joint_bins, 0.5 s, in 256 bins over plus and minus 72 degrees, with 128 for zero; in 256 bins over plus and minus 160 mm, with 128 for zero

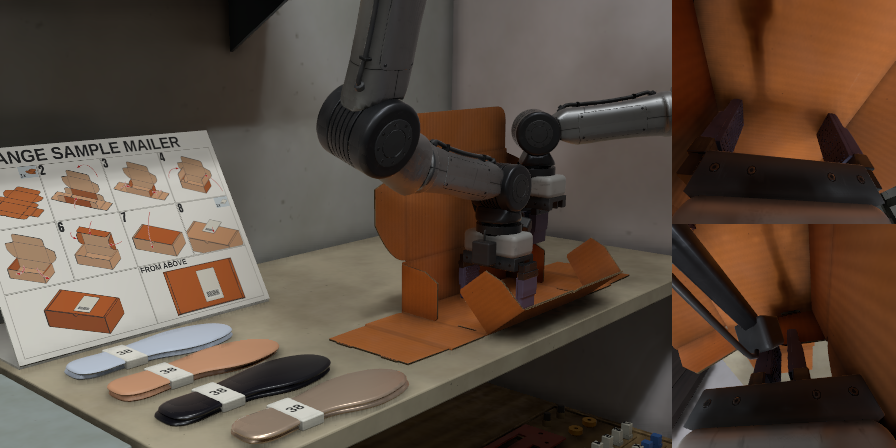R joints 7 34 -55 106 24 -82 -49, 293 -168 887, 1 0 -100, 97 24 1, 12. L joints 16 8 -81 81 18 -76 0, 233 -40 815, 0 0 -100, -97 -24 0, 92. Torso joints 597. Base. Camera -761 857 1193, 84 -51 -20, -52 -85 -1

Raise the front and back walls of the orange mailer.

128 128 128 128 128 128 128 33 129 134 129 146 129 116 130 173 128 128 128 128
